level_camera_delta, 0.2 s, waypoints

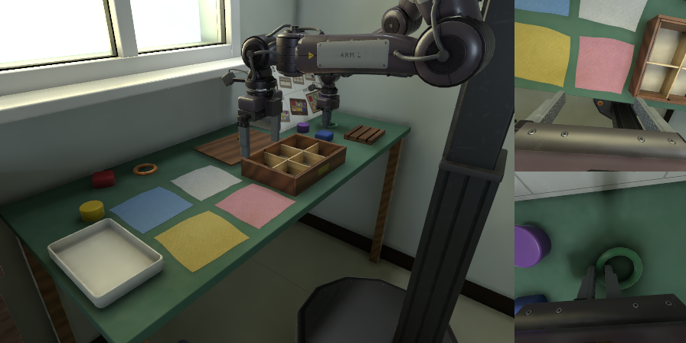R 291 465 1364, 0 100 -1, 65 0 76, 14. L 8 301 745, 0 100 0, 59 0 81, 110. Base. Camera 482, 0 45 89, 100 0 0

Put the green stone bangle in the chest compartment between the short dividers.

R500487500500500500496 L500500500500500500500 B500500500
